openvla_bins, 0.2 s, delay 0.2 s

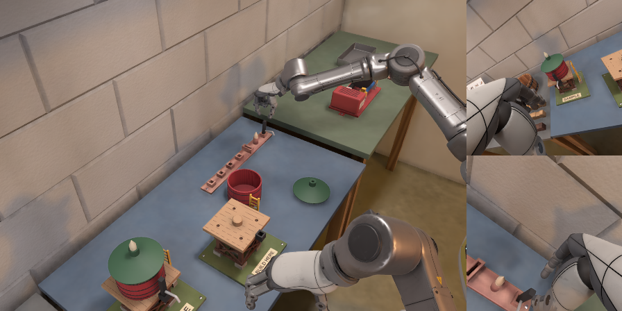R 120 -160 1518, 1 77 64, -82 -36 45, 17, tips 15 27 134, 17 74 136, 7 47 80, -11 43 71. L 99 250 693, 1 77 64, 97 15 -19, 104, tips 9 10 133, 25 -112 135, 6 -113 135, -11 -113 131. Base. Camera 969, -1 -77 -64

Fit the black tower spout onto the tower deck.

128 139 138 128 128 128 18 128 129 129 127 127 129 128 129 128 128 127 128 128 128 128 128 128 128 255 128 128 128 128 128 128 128 128 128 128 128 128 128 128 128
